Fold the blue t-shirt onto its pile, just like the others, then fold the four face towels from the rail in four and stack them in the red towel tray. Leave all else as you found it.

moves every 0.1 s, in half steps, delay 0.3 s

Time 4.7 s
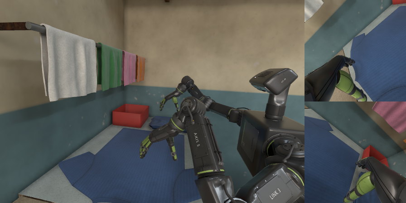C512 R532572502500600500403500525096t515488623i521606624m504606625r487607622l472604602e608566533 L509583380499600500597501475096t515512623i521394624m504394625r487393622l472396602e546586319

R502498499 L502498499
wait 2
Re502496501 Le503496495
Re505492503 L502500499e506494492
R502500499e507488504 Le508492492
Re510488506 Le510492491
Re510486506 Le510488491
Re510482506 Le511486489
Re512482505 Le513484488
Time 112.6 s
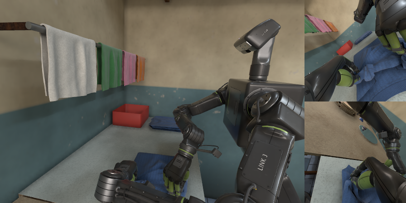C512 R527614367500600500431500428000t515541623i522549625m508549626r487547622l473549610e546567462 L483613380505591542489542410000t517460625i524444626m501448627r487453622l472451610e541573308

R502500499t500480501i500522500m499522500r500527501l498524500 L502498499484500502500t499520500i500482500m502480500r500479500l500478500
R502500499497498503500t501475502i500520500m499518500r500518499l501517500 L501500498484498502500t499523500i500481500m502484499r500481499
R502500499t500482501i500516499m499514500r501509498l501508499 L502500499486498502500i500487500m501487500r501490499
R502500499499498502500t500493500i500506500m499506500l502505499 L502498499486500502500t500507500i500497500m501494500r501494499l501494499
R500500500497498503500t500499500 L502498499484502502500t500501500m500497500e489484499
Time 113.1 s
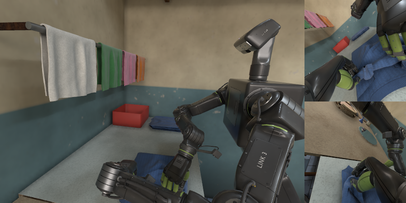C512 R526614366498600498432497427028t515525624i521568626m505568625r487572623l471572610e547568463 L483614379504596529489529405030t515475624i521429626m503431626r487431622l471429610e540571307

R500500500 L502498499484500502500i500501500
R502498499 L502500499484500502500
R501498498497498503500 L504500499484500502500
R501500498 L504498499486500502500
L502498499492500502500
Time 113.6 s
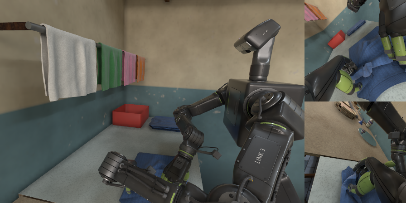C512 R526615366496600496433494426041t515519624i521574626m504574625r487575622l473577609e547569463 L483614378502599513488514402041t515481624i521426626m504425625r488425621l472423609e537567307

hold
hold
hold
R501498498499500502500 L501498498498500501500
R498498494497498503500 L502498491494500502500
R498498492495498503500 L500498484492500500500
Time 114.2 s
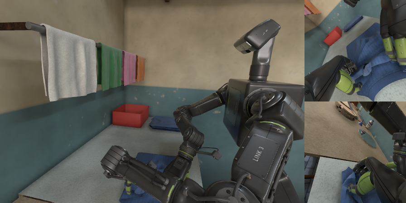C512 R526615365495600495433493426041t515519624i521574626m504574625r487575622l473577609e547569464 L483615377501600509488509401041t515481624i521426625m504425625r488425621l472423609e537566307

R497498488495498505500 L499500480490500501500
R494498485493496506500 L500500475488500501500
R493496481491496506500 L499498473486502502500
R493496481493496506500 L497496472488502501500
R492496479493498506500 L496496470490500501500
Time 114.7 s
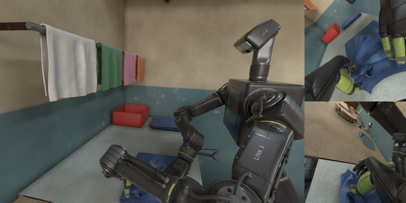C512 R524615362492599490435487425041t515519624i521574626m504574625r487575622l473577609e548570463 L482615372500600501488501401041t515481624i521426625m504425625r488425621l472423609e536565306

R490494478495500505500 L496492470492500502500
R492490477495500503500 L497490472494500502500
R496486485 L497486480
R499482496500502500500e499498490 L499482488498500501500
R501474502 L500476494
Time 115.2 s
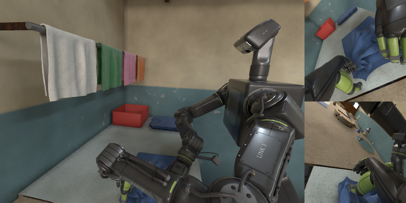C512 R521614355487598485437480425041t515519624i521574626m504574625r487575622l473577609e548570459 L480614364499600492488492401041t515481624i521426625m504425625r488425621l472423609e537562304

R502470501502504499500 L501470498
R502468501 L502466499
R503468503502502499500 L502466499
R503472503501502498500 L502472499
R502478501 L502478501
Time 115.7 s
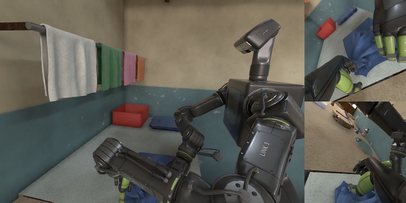C512 R521608355487598486435481426041t515519624i521574626m504574625r487575622l473577609e547568457 L480608361499600491488491401041t515481624i521426625m504425625r488425621l472423609e537559302

R502486501
L502494501
hold
hold
R504496507502506499500t500496500i500505500m500505500r500505500l500505500 L504496507t500505500i500495500m500495500r500495500l500495500
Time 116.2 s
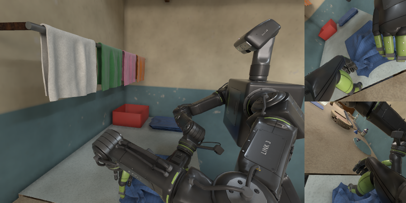C512 R521603355488598487434482427041t515519624i521574626m504574625r487575622l473577609e546565457 L480604361499600491488491401041t515481624i521426625m504425625r488425621l472423609e536558302

R504494514501512498500 L504494514498500501500
R506492521501520496500t500496500 L504492522496500501500
R507490527501526496500 L505490528496500501500m500499500
R508488531502530493500 L507490533494500502500
R507488533502532493500 L505490536494500502500
R507488533502532493500e494486500 L505490536494500502500
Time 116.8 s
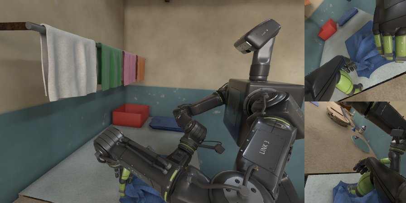C512 R521603358490599489426485434049t515515624i521579626m504579625r487580622l473581609e546566458 L480603364499599490488490401050t515486624i521421625m504420625r488420621l472419609e534558304

R507488535502532493500e491480498 L507490535496502501500
R509490535504534493500e491480496 L505492536496502501500
R509492535504534491500e491478496 L508492537494500500500
R509490533502532491500e493482496 L508492537494500500500
R509490535502532493500e493482496 L506490538496500501500
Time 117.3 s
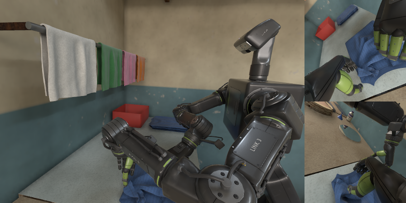C512 R523600367494600493409491459050t515514624i521579626m504579625r487580622l473581609e545563458 L481601373498599485487485402050t515486624i521421625m504420625r488420621l472418609e530559309

R509492535504534493500e491476496 L508494537494500502500
R509492535504534493500e489470497 L507492535494500502500
R509492535502532493500e490472501 L507494535496502501500
R509494535502532493500e492474500 L510496537496502501500
R509494535502534491500e492474500 L508494537494500502500
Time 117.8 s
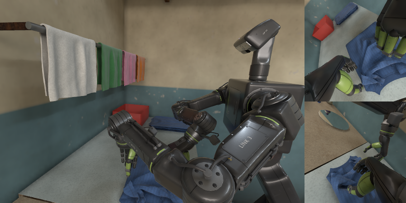C512 R525598378500600497400500493050t515514624i521579626m504579625r487580622l473581609e542557458 L482599384497598479487479403050t515486624i521421625m504420625r488420621l472418609e526559316

R511494534502534491500e493476498 L508494537494500502500
R512496536502532491500e494478502 L510498537494500502500
R510498537500532492500e494478510 L510498537494500502500
R510498539498532492500e495482520 L510498539494500502500
R512498538494532493500e496484524 L510498539492500502500
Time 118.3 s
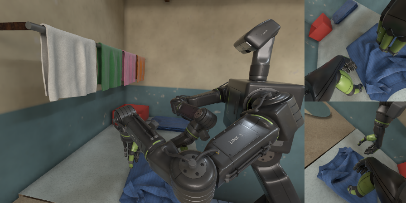C512 R527597386506600497403507522050t515514624i521579626m504579625r487580622l473581609e540551459 L483599392497597475487475404050t515486624i521421625m504420625r488420621l472418609e522559324

R512498538492532494500e497484528 L513498540490502501500
R513498540492532492500e498484532 L513498540492502500500
R515500540492532492500e500488531 L511498541492500502500
R515500540492532494500e502496532 L511500541492500502500
R515500540492532494500e504496536 L513500540492500502500
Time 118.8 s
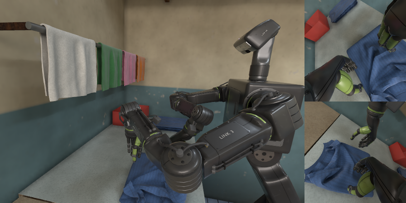C512 R530597396511599489415515550050t515514624i521579626m504579625r487580622l473581609e539546466 L486599403496595468486468406050t515486624i521421625m504420625r488420621l472418609e518559334

R515502540492532492500e504490536 L511500541490500503500
R515502540492532492500e504486538 L511500541490502503500
R515502540492532492500e505480540 L511500541492502502500
R515502540492532494500e506478544 L512500538492500500500
R517504539492532494500e508478544 L512502538492500502500
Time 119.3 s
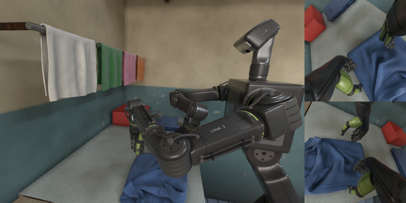C512 R533598406513597477435526572050t515514624i521579626m504579625r487580622l473581609e540544475 L488599413494592461487460409050t515486624i521421625m504420625r488420621l472418609e515558346

R517504539492532492500e509476543 L512502538492500502500
R514504538492532492500e511482542 L512502538492500502500
R514504536492530494500e514496546 L512502536492500502500
R514504536492530494500 L511502534492502502500
R513506534490532492500 L511504534492502502500e502486545
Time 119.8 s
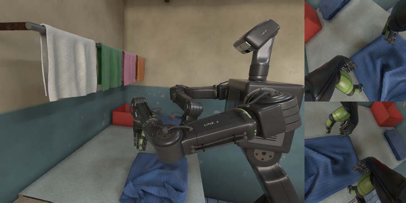C512 R537599417511593466462536585050t515514624i521579626m504579625r487580622l473581609e542538487 L490600423493588454487453413050t515486624i521421625m504420625r488420621l472418609e514557358

R513508532490532494500 L511504532494500502500
R513514532491532496500 L510512530496500501500
R512522528489532499500 L510520528
R511524526490530501500 L509524525
R510526522492526500500 L507524519
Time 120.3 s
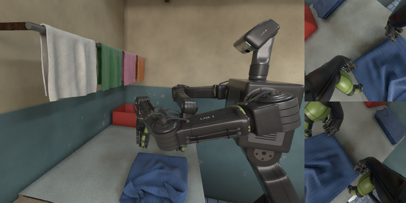C512 R540602426504589455490545589050t515514624i521579626m504579625r487580622l473581609e548542499 L493602433492585448487447416050t515486624i521421625m504420625r488420621l472418609e515555369

R509520516494520500500 L508520514
R507514511496514499500 L505514509
R503506505498506501500 L503506503
R502502499
hold
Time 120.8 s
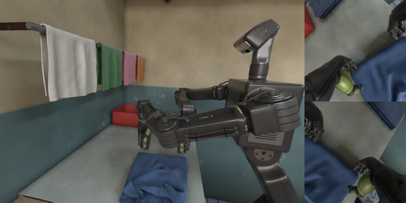C512 R542608432493585448512552584050t515514624i521579626m504579625r487580622l473581609e555547507 L494608439492584447487447416050t515486624i521421625m504420625r488420621l472418609e517557374

hold
hold
hold
R501498498
R499498496 L501498496
